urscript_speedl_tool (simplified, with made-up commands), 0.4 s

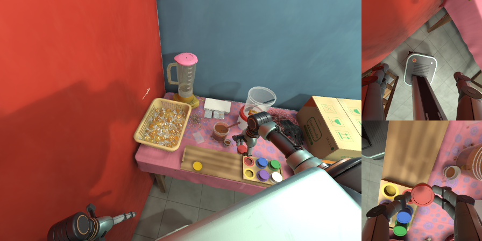R 321 757 407, 0 100 0, -15 0 99, 40, tips 0 -29 145, 12 28 146, -12 29 147. L -249 733 63, 15 98 12, 83 -19 52, 126, tips 0 75 145, 12 -74 147, -12 -74 147. Base. Camera 863, 0 79 62, 100 0 0

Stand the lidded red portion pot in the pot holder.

right: speedl(in_tool([-0.095, -0.080, 0.032, 0.00, 0.00, 0.79]), a=5)
right: rq_move(203)
right: set_thumb([0.000, 0.000, 0.000])
right: set_index([0.000, 0.000, 0.000])
right: set_middle([0.000, 0.000, 0.000])
left: speedl(in_tool([-0.001, 0.000, 0.000, 0.00, 0.00, 0.00]), a=5)
left: rq_move(0)
left: set_thumb([0.000, 0.000, 0.000])
left: set_index([0.000, 0.000, 0.000])
left: set_middle([0.000, 0.000, 0.000])
set_base([0.000, 0.000, 0.000])
